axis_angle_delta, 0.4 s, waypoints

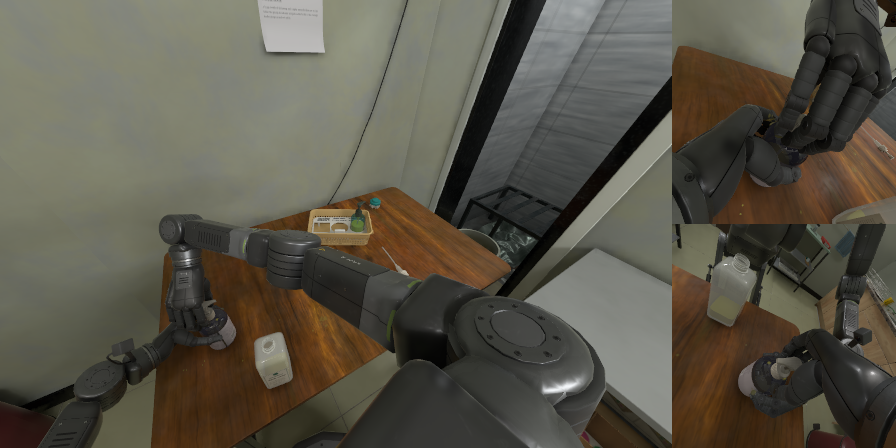R 504 -19 134, -1 1 -100, -86 51 1, 40, tips 15 20 124, 21 74 125, 4 74 125, -13 75 122, -27 77 110. L 500 -25 75, -34 -84 -42, -93 37 0, 62, tips 15 -8 124, 21 -84 125, 4 -86 125, -13 -87 122, -28 -82 110. Base. Head -42 38. Camera 68 -56 673, 57 -53 -63, -67 -74 2

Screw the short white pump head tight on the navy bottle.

right rotation: -0.72 -0.65 -0.25 0.2; gripper: 3.0; thumb: 0.0 0.2 0.0; index: 0.0 -0.4 0.0; middle: 0.0 -0.2 0.0; ring: 0.0 -0.7 0.0; little: 0.0 -0.7 0.0
left position: 0.0 -0.1 0.0; rotation: 0.57 0.81 -0.11 0.3; gripper: 4.8; thumb: 0.1 -2.9 -0.4; index: -0.1 1.7 -0.2; middle: 0.0 1.0 -0.1; ring: 0.0 0.2 0.0; little: -0.1 0.2 0.0
base: 0.0 0.0 0.0
